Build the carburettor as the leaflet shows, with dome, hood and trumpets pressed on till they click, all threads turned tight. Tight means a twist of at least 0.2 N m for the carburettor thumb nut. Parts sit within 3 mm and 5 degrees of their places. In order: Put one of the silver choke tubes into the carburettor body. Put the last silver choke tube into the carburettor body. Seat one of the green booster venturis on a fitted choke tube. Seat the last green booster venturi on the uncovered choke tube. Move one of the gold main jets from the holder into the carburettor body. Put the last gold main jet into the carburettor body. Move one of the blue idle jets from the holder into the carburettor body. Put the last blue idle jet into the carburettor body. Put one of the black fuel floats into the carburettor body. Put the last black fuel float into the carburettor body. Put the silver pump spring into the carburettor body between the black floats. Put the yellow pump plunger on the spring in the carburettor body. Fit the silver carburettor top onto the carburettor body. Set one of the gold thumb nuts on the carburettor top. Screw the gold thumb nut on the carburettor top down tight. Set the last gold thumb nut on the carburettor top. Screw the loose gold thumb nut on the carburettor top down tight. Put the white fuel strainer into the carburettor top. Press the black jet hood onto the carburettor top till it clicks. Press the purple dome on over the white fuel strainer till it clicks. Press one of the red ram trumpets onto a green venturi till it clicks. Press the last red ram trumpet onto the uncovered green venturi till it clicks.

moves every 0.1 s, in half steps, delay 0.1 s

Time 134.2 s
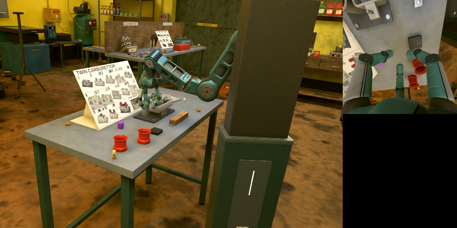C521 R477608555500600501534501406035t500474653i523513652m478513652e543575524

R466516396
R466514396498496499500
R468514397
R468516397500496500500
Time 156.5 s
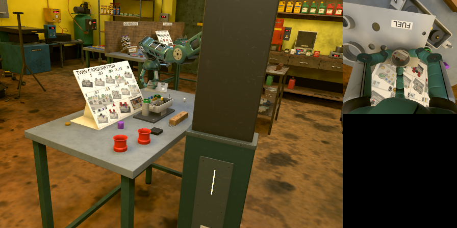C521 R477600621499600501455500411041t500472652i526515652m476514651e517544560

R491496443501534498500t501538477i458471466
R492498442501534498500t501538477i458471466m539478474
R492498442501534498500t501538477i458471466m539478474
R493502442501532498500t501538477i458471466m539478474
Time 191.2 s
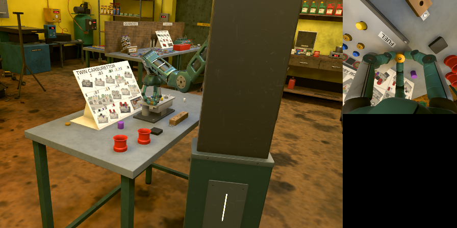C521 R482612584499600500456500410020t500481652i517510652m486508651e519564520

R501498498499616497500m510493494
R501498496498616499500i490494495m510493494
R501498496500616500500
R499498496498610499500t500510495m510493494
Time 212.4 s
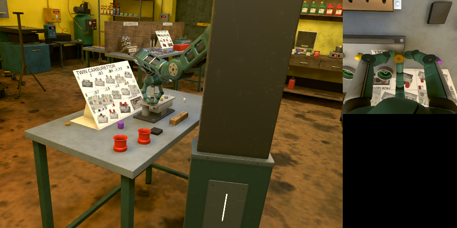C521 R482612584500600500427500431026t500477653i518511652m483510651e514558524

R500502500500404500500
R503500499502404501500
R503500499502404501500
R503500499500404500500
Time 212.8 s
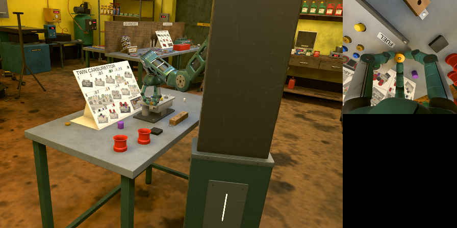C521 R482612584500600500480500402026t500478652i519511652m483510651e521565519

R502500501500404500500
R501500503500410500500
R501500503500442500500
hold
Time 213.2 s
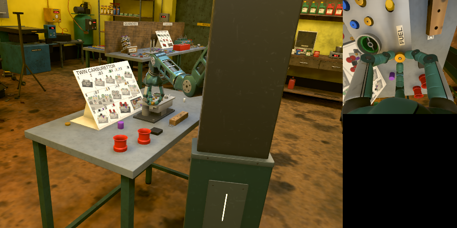C521 R482612584500600500543500410026t500478652i519511652m483510651e528569517

R501500498500496500500
hold
hold
Rt500501501i499499501m500500501
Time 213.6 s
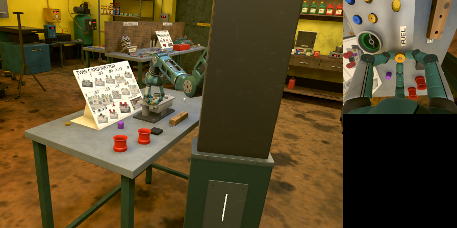C521 R482612584500600500547500412026t500478652i519511652m483510651e529570517

R500502500500502500500t500503501i497498501m502499501
Rt500504501
R500500500500510500500t500501500i499499500m501500500
R501500498500548500500t500503498i495497497m504498498
R499502497498590499500t500506496i491495495m508496496
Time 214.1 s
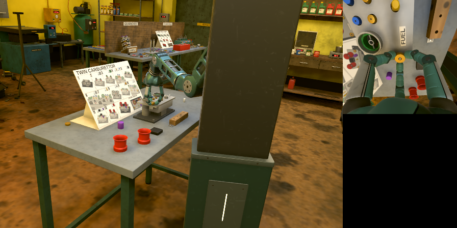C521 R482612584500600500544500410023t500480653i518510653m483510653e528570517

R498500499500612500500t500506497i494497497m505497497
R498498499500616500500t500507497i494497497m505497497
R500498500500616500500t500508497i493496497m506496497
R500498500500616500500t500509496i492495496m507495496
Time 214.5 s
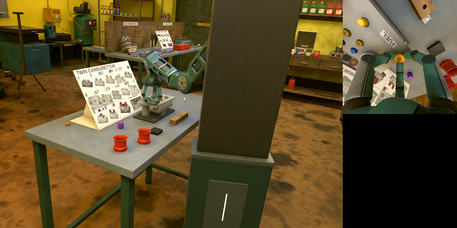C521 R482612584500600500475500403021t500480652i516509652m485509651e521566519

R498498499501616498500t500510496i490494495m509494495
R498498499501616498500t500511495i489493494m510493494
R501498498500614500500i490493495m510493495
R501498498500606500500i490493495m510493495
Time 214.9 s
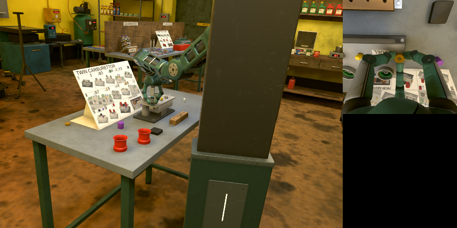C521 R482612584500600500411500454020t500480652i516509651m485509651e511554528

R501498498498570499500i490493495m510493495
hold
R501498498500506500500
Ri490493495m510493495
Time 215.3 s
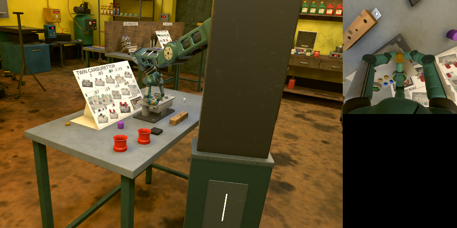C521 R482612584500600500400500504020t500481652i516509652m485509651e507541536

Ri490493495m510493495
R499498497t500508497i492494496m508494496
R499498497499498502500t500503499i497498499m503498499
R499498497499492502500t500499500i501500500m499500500
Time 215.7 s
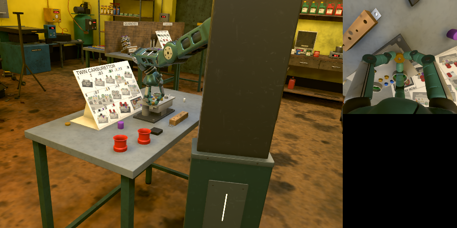C521 R482612584501600500400501505020t500480652i516509652m485509652e507541536

R499500497500462500500i501501500
R499500497500428500500t500499500i502501500m499501500
R501500498500408500500t500499500
R501500498500402500500t500500499
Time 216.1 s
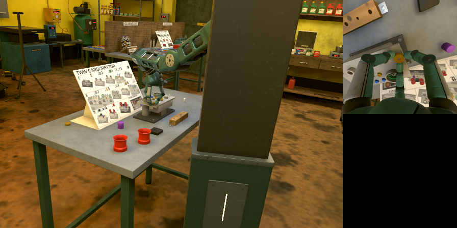C521 R482612584500600500404500471025t500478653i517510652m483510652e509547532

R502500501502402501500t500500499
R502500501502404501500
R502500501500404500500
R500500500500404500500
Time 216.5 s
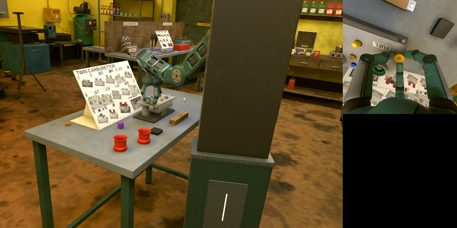C521 R482612584500600500453500412026t500477652i518510652m483510652e518563521

R501500498500402500500
R503502499500404500500t500501500
R502502501500404500500
R502500501502408501500
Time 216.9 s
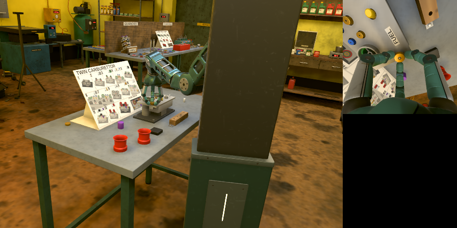C521 R482612584500600500513500401026t500478652i518511652m483510652e524568517

R501498503502438501500
hold
R500502500500496500500
R501502498
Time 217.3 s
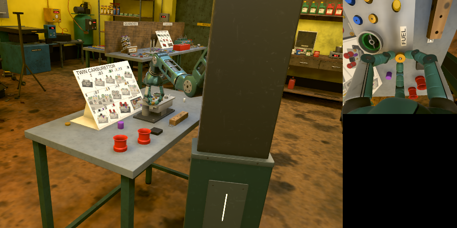C521 R482612584500600501547500412025t500478652i519511652m483510652e529570517

Rt500500501i501500500m501499500
Rt500503501m503498500
hold
R500500500498502499500t500505500
R500500500498508499500t500503498i496498498m503498498
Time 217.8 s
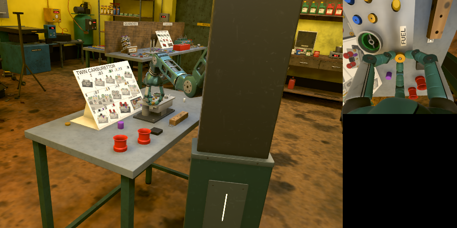C521 R482612584500600501547501412024t500480653i519511652m484509652e529570517

R501500498500544500500t500504497i493496497m506497497
R501500498500586500500
R500500500500610500500t500505498m506497497
R500500500500616500500t500507497i494496497m507496496
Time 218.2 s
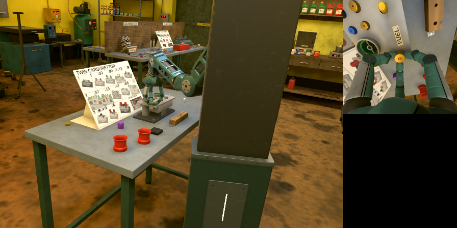C521 R482612584500600500518500402021t500480652i517510651m485508652e526569517

R501498498501616498500t500508497i493496497m508495496
R501498498501616498500t500509496i491495496m509494495
R501498498500616500500t500510496i491494496m511493494
R501498498500616500500m511493494
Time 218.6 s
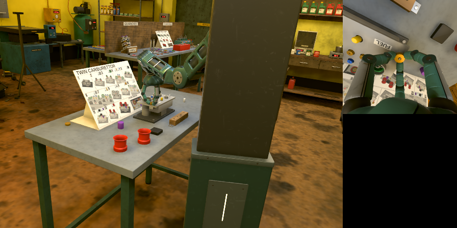C521 R482612584500600500431500427020t500481652i516509651m486508651e514558524

R501498498500614500500m511492494
R499498497498608499500m511492494
R499498496498574499500i490494495m511492493
R499498496500532500500m511492493
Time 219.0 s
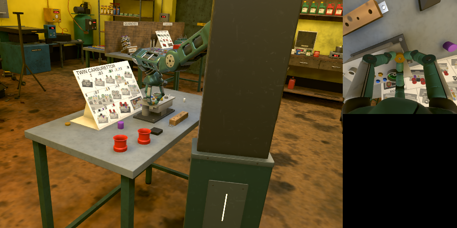C521 R482612584500600501401500490020t500481652i516509651m486508651e508545533

R499498496499508502500m511492493
Rm511492494
Rm511491493
Rt500508496i492495496m510492494
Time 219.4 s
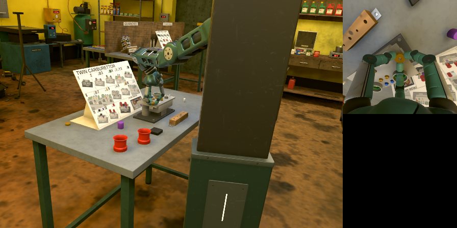C521 R482612584500600501400500505020t500481652i516509651m485509651e507541536

Rt500503499i497498499m504497498
R499498496499494502500t500499500i501500500m499500500
R499500497499464502500t500499500
R499500497500428500500t500498500i502501500m499501500
R499500497500408500500
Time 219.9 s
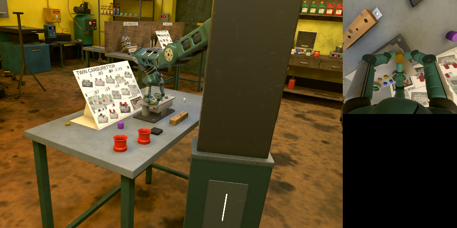C521 R482612584500600500400500496023t500479652i517510652m483510652e508544534

R499500497500404500500
R500500500502402501500t500500499m500500499
R500500500502402501500
R500500500500404500500
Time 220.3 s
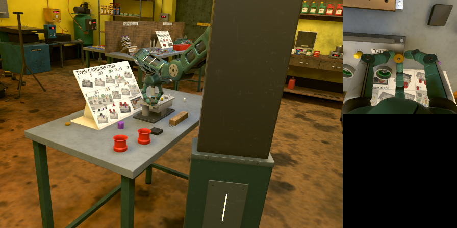C521 R482612584500600500431500427026t500477652i519511652m483510652e516561522

R502500501500404500500
R502502501500404500500
R501502498500404500500
R500500500500404500500t500500501m498501501
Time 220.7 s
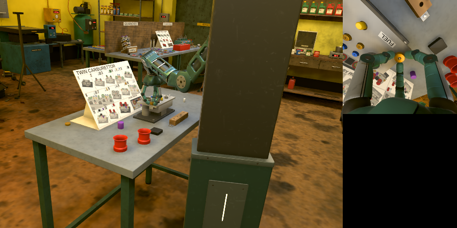C521 R482612584500600500494500400026t500478652i519511652m483510651e524568517

R502500501500406500500
R502500501502434501500
R502500501
R500500500500494500500
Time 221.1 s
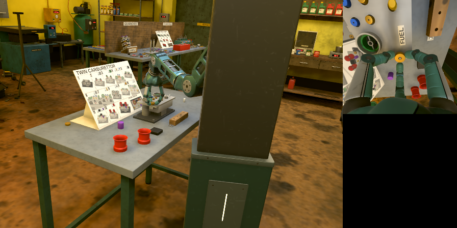C521 R482612584500600501547501412028t500478652i519511652m481511652e529570517

R500500500
Rt500499500i501500500
Rt500502500i500500501m501500500
Rt500505500i497498501m504498501
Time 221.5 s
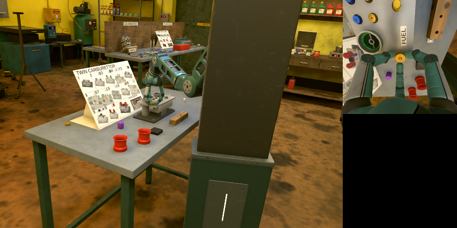C521 R482612584500600500547500412028t500477653i519511652m481511652e529570517

R500500500500502500500m504498500
Rt500505500i495497500m504498500
R501500498500506500500t500504498i494497497m505497497
R501502498500540500500t500518490i477487485m522487486
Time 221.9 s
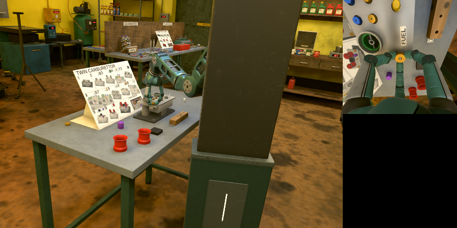C521 R482612584500600501545500411022t500481653i517510653m484509653e528570517

R501502498498582499500t500529482i465480472m533481473
R499500497500608500500t500531480i464479470m535480471
R499500497500616500500t500534476i460477464m538478465
R501498498500618500500i460477463m538478465
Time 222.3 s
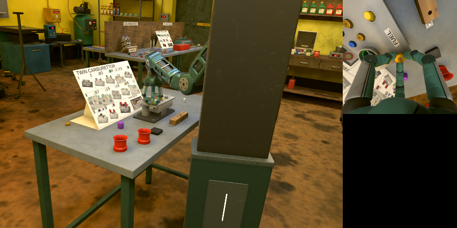C521 R482612584500600500490500400018t500482652i516509652m486508651e524568517

R503498499500620500500t500535476
R503498497501620498500m535479467
R504498495499620497500
R503498492498618499500
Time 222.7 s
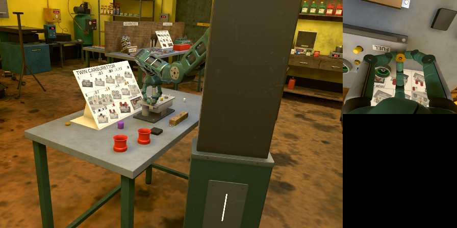C521 R482612585500600501414500449017t500483652i517510652m488507650e512554527

R501498492498614499500
R501498492498584499500
hold
R500496494500514500500
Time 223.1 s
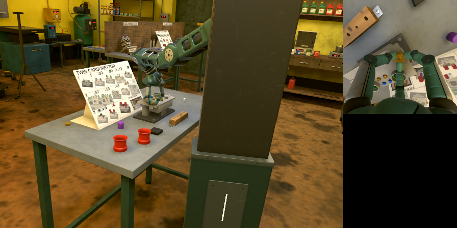C521 R482612584500600501400500501018t500482652i516509652m487508651e507543535

hold
hold
R499498496497502501500t500532479i463477468m534480471
Rt500515493i481488489m518490490
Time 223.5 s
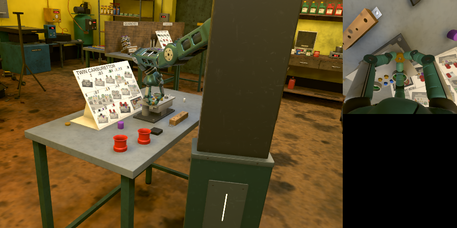C521 R482612584500600501400500502018t500482652i516509652m487508651e507542536

R498498495500502500500t500499500i500500501m501500500
R498498495500494500500t500499500i501500500m499500500
R499500496500456500500t500499499i501501499
R499500497498414499500t500500499i502501499m499500499
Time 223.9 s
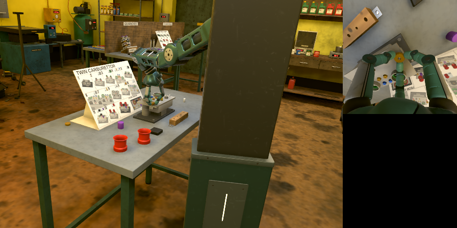C521 R482612584500600501400500496023t500479653i517510652m484509652e507542535

R499500497500392500500t500499499m499501499
R501498498500384500500
R503500499500384500500
R502500501500386500500
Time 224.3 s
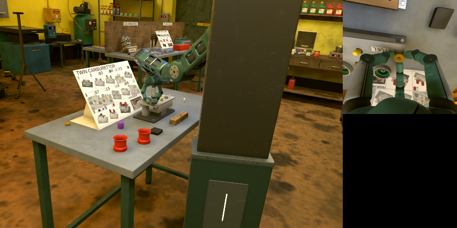C521 R482612584500600500439500421026t500477652i519511652m483510651e516560522

R503502499500386500500
R503500499502386501500
R503500499502386501500
R502500501502394501500
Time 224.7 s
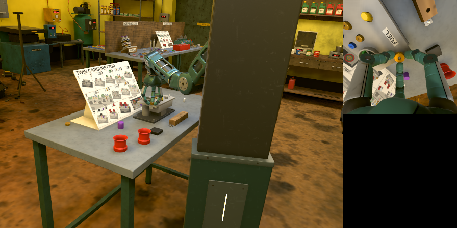C521 R482612583500600500516500401026t500478652i519511652m483510651e526569517

R501500503502432501500
hold
R500500500500496500500
hold
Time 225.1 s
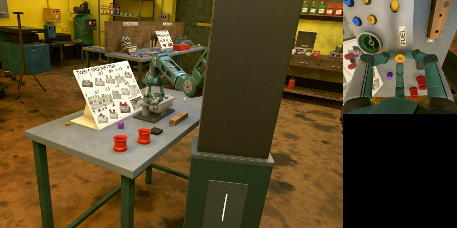C521 R482612584500600501545501411026t500478652i519511652m483510651e529570517

Rt500501501i499500501m500500502
Rt500503501i497498501m501499502
R501500498498502499500t500503501m502499501
Rt500505500i499500500m505497500
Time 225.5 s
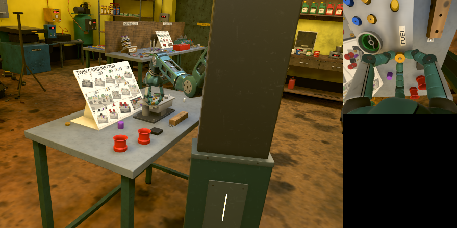C521 R482612584500600501545501411024t500479653i518510653m483510653e529570516

R498502499500510500500t500506497i492496496m507496496
R500502500500548500500t500517491i478487487m520488487
R501502498500588500500t500524485i468482477m530483477
R500500500500610500500t500525485
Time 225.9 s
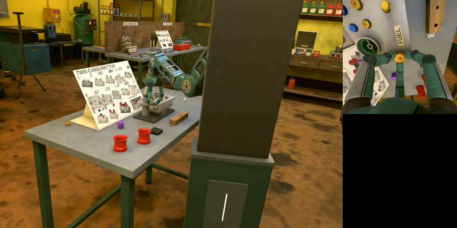C521 R482612584500600500514500401019t500481652i516509652m486508651e526569517

R500498500500614500500t500528482i466480473m532481474
R500498500500616500500t500531480i463478468m535480469
R504498499499618497500t500536476i460476463m535480467
R510500497499618497500t500535476i458475460m531482472
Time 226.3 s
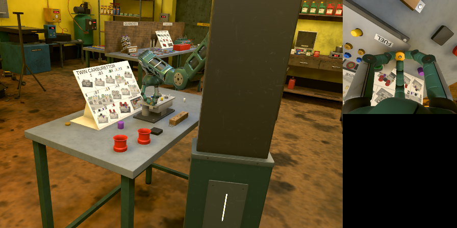C521 R480612584498600501447500416014t500480652i517510652m494503646e519563520

R519500494497618497500i459476462m527484473
R528500489495616496500i463479465m523487477
R529498479492610497500t500527481i469482471m519489480
R527496472494574498500t500525484i470483474m519489481
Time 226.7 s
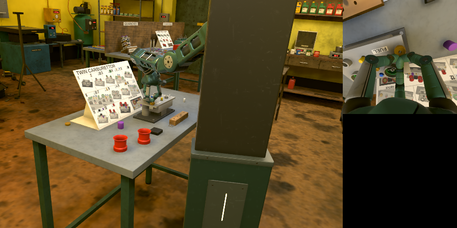C521 R479612588498600503402499481000t500490648i507504646m502499643e509548531

R523498466t500524484
Ri471483476
R517506466t500523485i471484477m518490482
Rt500496504i505503506m485509510
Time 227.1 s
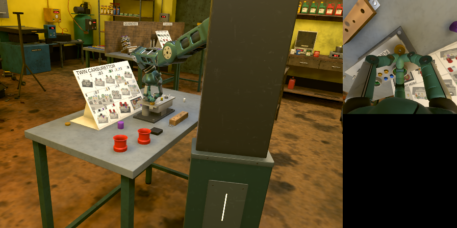C521 R480611588498600504400498504000t500489649i508505647m502499643e507540536

Rt500497501i501501502m492505506
R516508463491500497500t500494502i504502502m488507507
R517510466t500486502i511506502m479512507
Rt500480503i517510503m474515507
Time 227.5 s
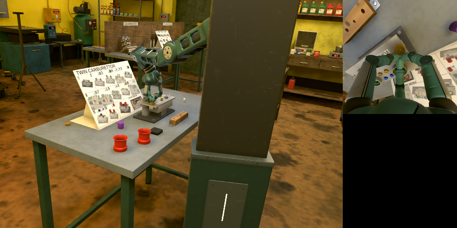C521 R480611588499600504400498504006t500488649i510506649m491505650e507540537

R517506464491496497500t500478504i519511504m480511503
R518500468492484497500t500483502i523513505
R513492481498468499500t500494501i518510504m493504501
R503478499500460500500t500500499i504502501
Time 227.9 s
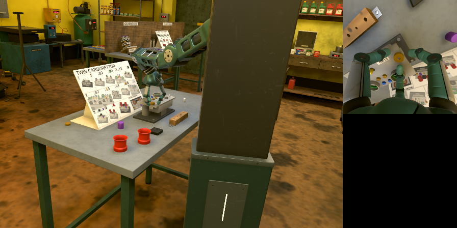C521 R482611583500600501400500496050t500465653i529517652m473516653e508543535

R499478504498460499500t500503500i498499500
R496476505498460499500
R497474501500460500500t500501500
R501480498500460500500
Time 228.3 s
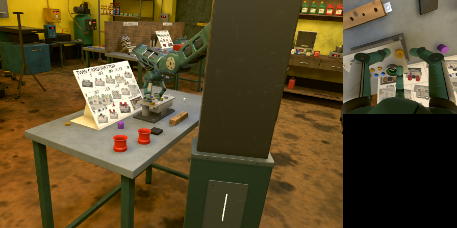C521 R482606584500600500405500468050t500467653i529517653m472516653e510550530

R503492492500462500500
R498502482500468500500
R493508466500476500500
R489512443500476500500
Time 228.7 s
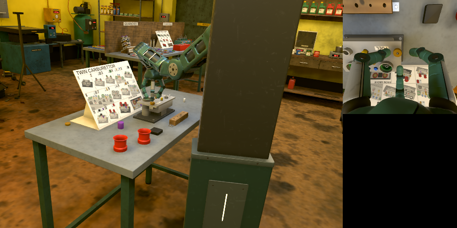C521 R481605580500600500418500443050t500467652i529517653m471516653e513557524

R486514422500472500500
R484516409500468500500
R486516405500464500500
R486516403500464500500
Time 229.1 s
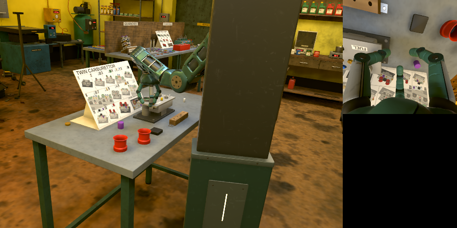C521 R478608563500600500433500426050t500467652i529517653m471516653e517567511

R486518405500464500500
R483518407498464499500
R483518407498464499500
R483518407498464499500
